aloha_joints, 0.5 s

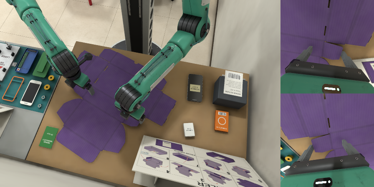R joints 31 20 -62 86 37 -84 69, 506 -70 35, 1 4 -100, 27 96 4, 101. L joints 22 14 -30 78 24 -91 10, 569 179 36, -1 -3 -100, 27 96 -3, 101. Torso joints 902. Base. Camera 790 302 876, -36 -12 -93, -28 96 -2
[0.379, 0.246, -0.528, 1.370, 0.419, -1.583, 0.171, 0.92, 0.536, 0.343, -1.081, 1.498, 0.637, -1.459, 1.213, 0.92, 0.902, 0.000, 0.000, 0.000]

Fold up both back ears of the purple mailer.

[0.375, 0.250, -0.524, 1.326, 0.424, -1.538, 0.148, 0.91, 0.515, 0.355, -1.078, 1.479, 0.636, -1.418, 1.196, 0.91, 0.903, 0.000, 0.000, 0.000]
